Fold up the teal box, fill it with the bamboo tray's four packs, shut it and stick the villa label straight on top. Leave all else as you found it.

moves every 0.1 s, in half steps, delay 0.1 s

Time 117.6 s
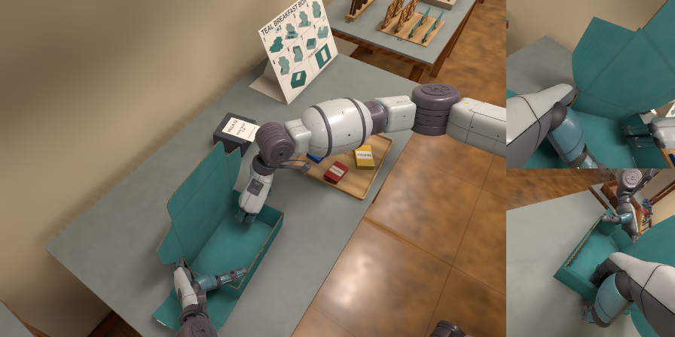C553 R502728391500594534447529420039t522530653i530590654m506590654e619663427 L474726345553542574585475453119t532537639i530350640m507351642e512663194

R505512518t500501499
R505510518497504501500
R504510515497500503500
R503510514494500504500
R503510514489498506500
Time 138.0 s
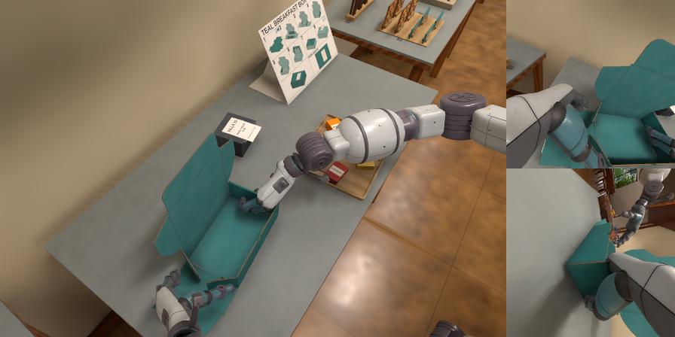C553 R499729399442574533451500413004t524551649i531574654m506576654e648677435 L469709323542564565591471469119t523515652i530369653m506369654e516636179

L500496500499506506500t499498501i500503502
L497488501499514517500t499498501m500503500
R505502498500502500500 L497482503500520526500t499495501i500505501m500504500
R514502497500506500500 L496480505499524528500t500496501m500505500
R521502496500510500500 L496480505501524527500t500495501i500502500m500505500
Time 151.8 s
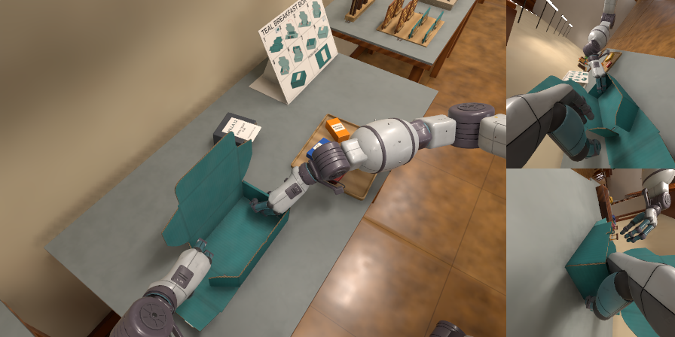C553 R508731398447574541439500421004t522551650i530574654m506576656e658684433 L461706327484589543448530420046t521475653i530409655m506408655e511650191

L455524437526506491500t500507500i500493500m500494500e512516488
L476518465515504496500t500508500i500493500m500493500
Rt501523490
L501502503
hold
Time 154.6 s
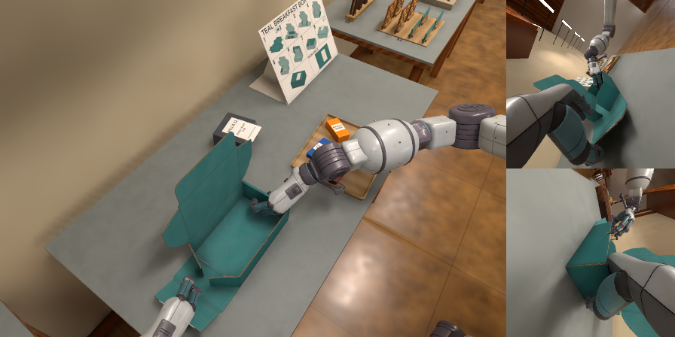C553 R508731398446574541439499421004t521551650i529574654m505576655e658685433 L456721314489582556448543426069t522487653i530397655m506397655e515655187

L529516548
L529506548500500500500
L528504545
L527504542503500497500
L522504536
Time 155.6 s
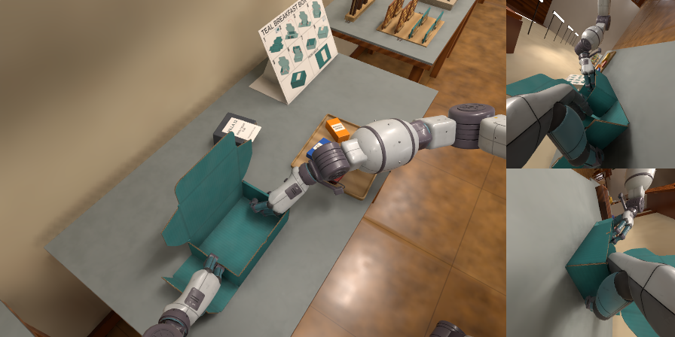C553 R508731398446574541439499421004t522551650i529574654m505575655e658685433 L467727330486585550447537423073t521491653i530397655m506397655e512658192

L513474525471502516500t501496501m500501500
L518474530469500517500t501491500i500504500m500502500e475470528
L522472536468500519500t501482499i500509499m500505499e473476536
L526472542470500518500t501472498i500514499m500507499e473486543
L529472548477500514500
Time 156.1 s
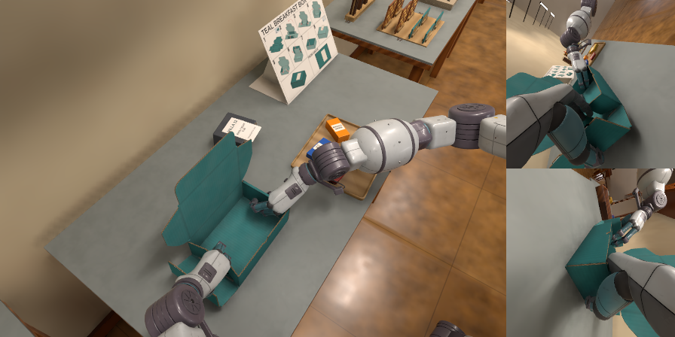C553 R508731398446574541439499421004t522551650i529574654m505575655e658685433 L471720334473592528444509418069t521491653i530402655m506400654e507651198

R499520502 L532474553485500509500t502486499i500501500m500501500
L534480556t503497500i500493501m500497501
L534486556t502503501m500499501
L532492553505500493500t503507501i500492501m500497501
L528498547508500492500t503509500i500492500m500494500
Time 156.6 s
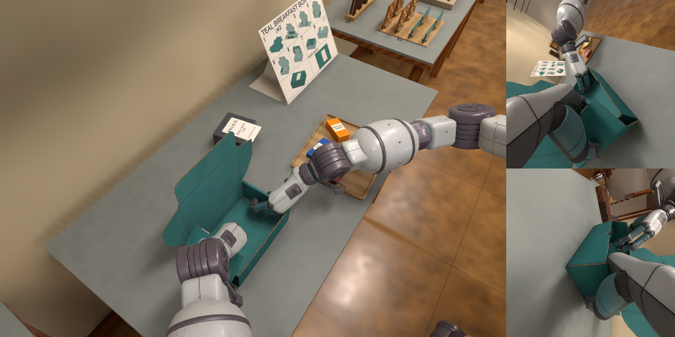C553 R508731398446574541439499421004t522551650i529574654m505576655e658685433 L479712346465592517444494417056t520480653i530405655m506402654e502652208

L516502529t502508500
L503502508506502496500t503505500m500497500
L489492486516502489500t503499500
L474482469525500483500t502497500
L465474456531498479500t502496500e527482433
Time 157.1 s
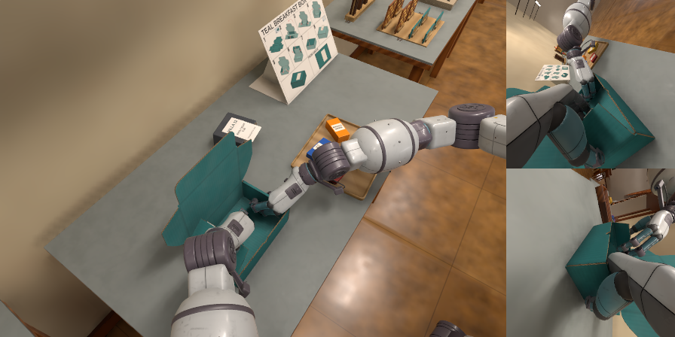C553 R508731398446574540439499421004t522551650i529574654m505576655e658685433 L483711352469592522443500418075t521493653i530397655m506397655e502654210

R499518502 L462470453533498479500t501496500e529482434
L459472454534496478500t501496500e530490441
L461476455531494474500t500496500e528496451
L462478457526490470500
L464482458521488468500t499498500
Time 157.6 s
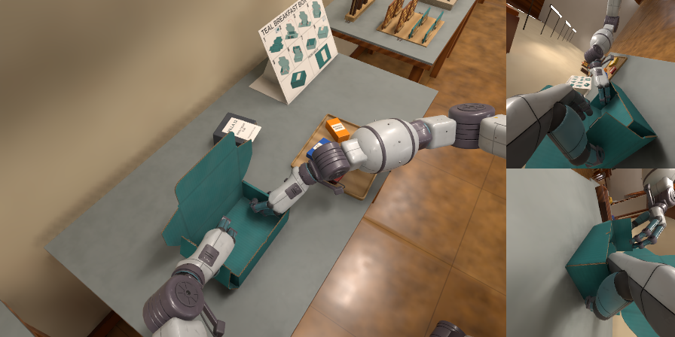C553 R508731398446574540439499421004t522551650i529574654m505576655e658685433 L475703341486587548449535421071t523488653i530397655m506397655e509651195

L466486459517486466500t499500500
L466488459514484467500t499500500
L466490459514484467500
L468492462513484466500t499498500i500501500m500502500e518510478
L467496461511484465500t499495500i500505500m500505500e517516481
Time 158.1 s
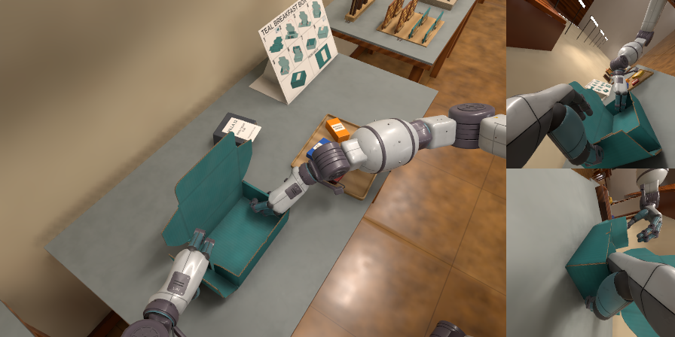C553 R508731398446574540439499421004t522551650i529574654m505576655e658685433 L468698331503580560472558424069t522487653i530397655m506397655e513650187

L467502461507484464500t500495500m500505500e516516483
L465510461503484464500t500495500i500505500m500505500e515514487
L465518461498484464500i500502500m500501500e514514489
L465524461496484463500t501488499i500508499m500504499e513514490
L465530461494484465500t500499500i500502500m500501500e509516495
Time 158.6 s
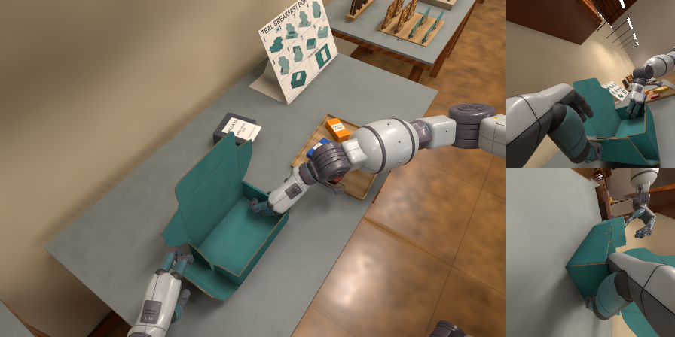C553 R508731398446574541439499421004t522551650i529574654m505576655e658685433 L460698321518574565502566424057t521481653i530403655m506403655e517654183

R499520502 L464530463494486465500t500495500i500505500m500503500e508516497
L469528467492488468500t499505500i500497500m500499500e507516499
L478518480494492480500e504510500
L490508493497496492500t500504500i500497500m500499500
hold
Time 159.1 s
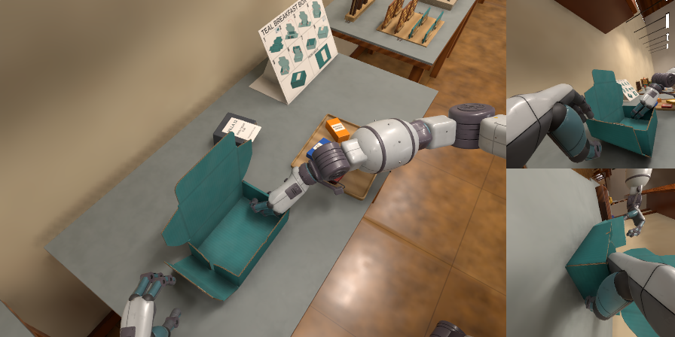C553 R508731398446574541439499421004t522551650i529574654m505575655e658685433 L453704312531571564528557423053t521479653i530405654m506404654e519658183

L499504502
hold
L498516506t500503500i500497500m500497500
L498540514500502500500e505552518
L502568520e516590529
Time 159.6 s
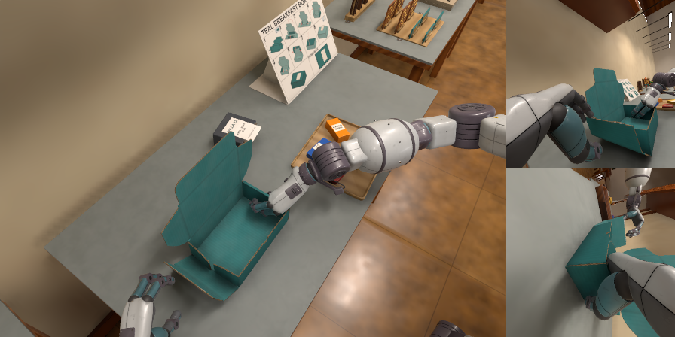C553 R508731398446574541439499421004t522551650i529574654m505576655e658685433 L453706313531571564529557423058t521481653i530403655m506402654e519658183

L505588524e526610535
R499518502 L511578529e530604537
L521560537e529590534
L528534545e524564526
L533516549
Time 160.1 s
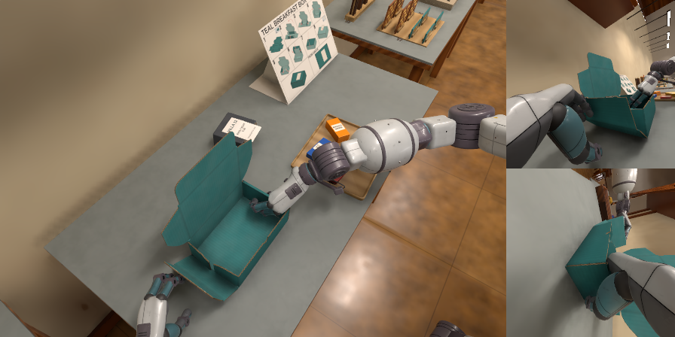C553 R508731398446574541439499421004t522551650i529574654m505575655e658685433 L457723320532570564528557423061t521483653i530401655m506401654e525682191

L534504552
L532500553
L530496550
L528488545
R500520500 L526476542i498503500e486480498
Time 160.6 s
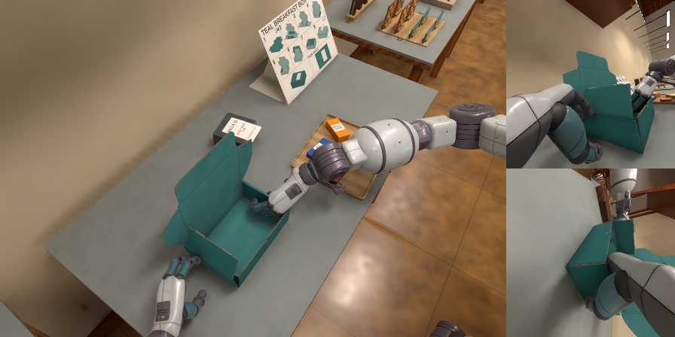C553 R508731398446574541439499421004t522551650i529574654m505575655e657685433 L465721332531570564528558423062t521483653i531399655m506401654e527688195

L524466539
L526466540499504506500
L532480542504508515500
R497520501 L532492542507512525500i502492501
L528504536506516531500i502487502
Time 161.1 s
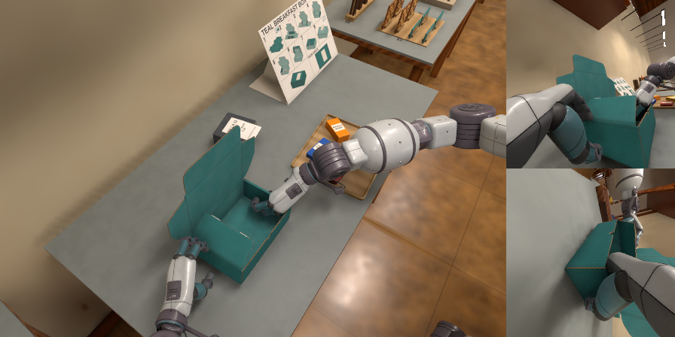C553 R509731398446574541439499421004t521548651i529572653m506573653e658685433 L471714340528571565523561424058t521483653i528406654m506401654e524685195

R497518501 L512500518506516535500i502494501e502516516
L508502508506516535500i501500500
L507504505506514537500
L508504508504514537500i500503499
L507506509498514534500i500503500
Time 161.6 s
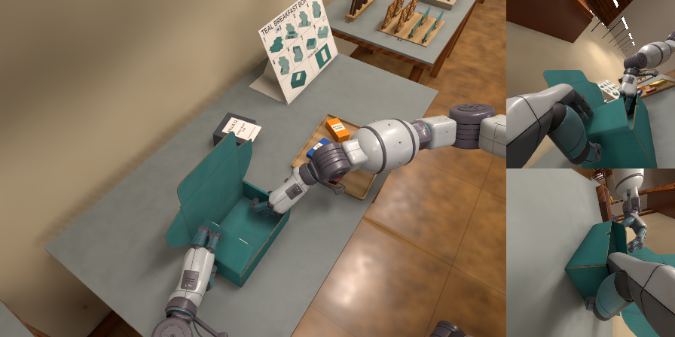C553 R508731398446574541439500421004t521549651i529572653m506574653e658685433 L474714344513574566492567426062t521483653i530399655m506401654e526691199

L507508509492516534500
L505510509487516534500
L507512509486516533500e477472503
L507512509486516533500e477470503
L508512508486516533500i500501500
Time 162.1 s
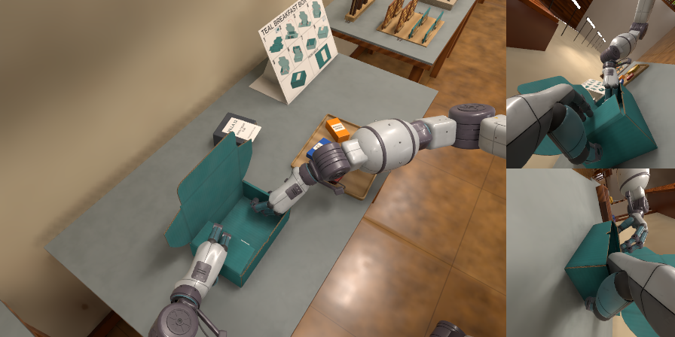C553 R508731398447574541439500421004t521549651i529572653m506574653e658685433 L476715346499580560464555425061t521483653i530401655m506401654e523689201

L507512509482514531500
L505514513475512526500
L500514515468510519500
L495516515463506510500
L494518515462504507500t500498500i500501500
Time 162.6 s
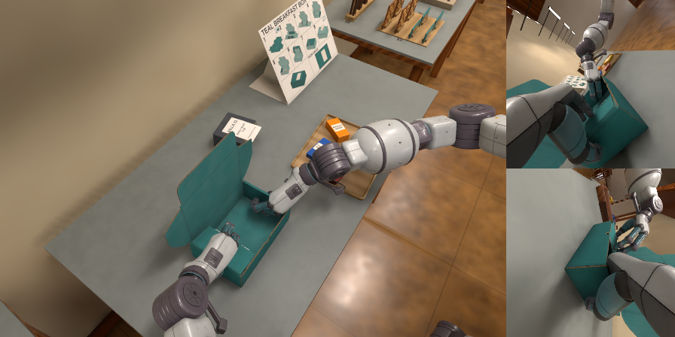C553 R508731398447574541439500421004t521549651i529572653m506574653e658685433 L477718348486589544445529422061t521483653i530401655m506401654e516681204

L492522514465502506500t500494500i500504500m500502500
L492522509469502506500t500494500
L491522507472500505500t500495500i500504500m500502500
L491520505473500506500t500495500i500504500m500503500
L492520503475500507500
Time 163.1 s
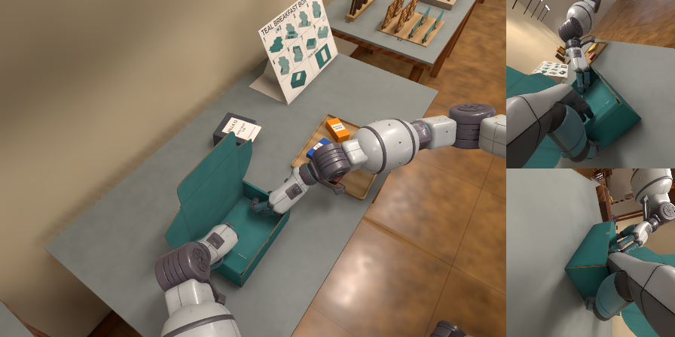C553 R508731398447574541439500421004t521548651i529572653m506574653e658685433 L475723349481597518443504418052t521477653i530406655m506403654e509678216

L492518503477500507500t500496500i500503500m500503500
L492518503477500507500t500496500i500503500m500503500
L492516503477498507500i500503500m500503500
L494516504478498510500t500496500i500504500m500503500
L495516502477500512500t500496500m500503500
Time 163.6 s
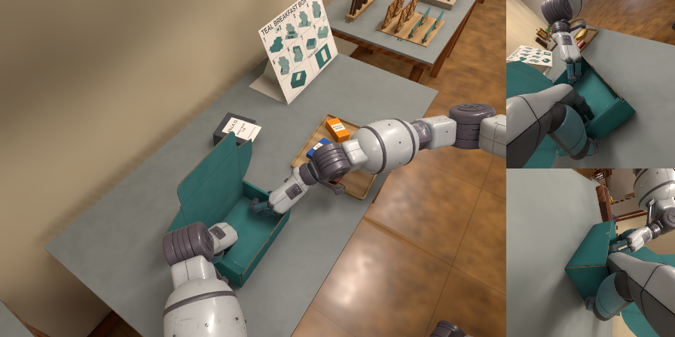C553 R508731398446574541439500421004t521549651i529572653m506574653e658685433 L474727348475597500443486419043t522472653i530410654m506408654e505677225

L493516501477500514500i500504500m500503500
L492516499480496511500t500496499i500504499m500503499
L491512496489490506500t500496499i500505499m500504500
L489510491497488501500t500495499i500505499m500503500
Lt500495499
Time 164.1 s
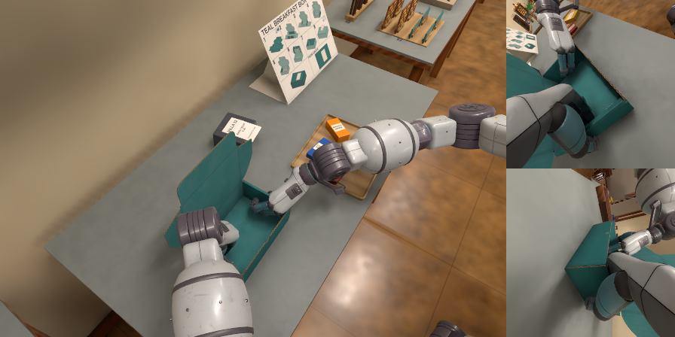C553 R509731398446574541439499421004t521549651i529572653m506574653e658685433 L473729347467593483449468420033t522467652i530413654m506413654e503676232

Lt501495499i500507499m500503499
Li500508499m500504499
L497504501500500500500t501495499i500509499
Lt501494499i500510498m500504499
Lt501493499i500510498m500504499
Lt501491498i499510498m500504499
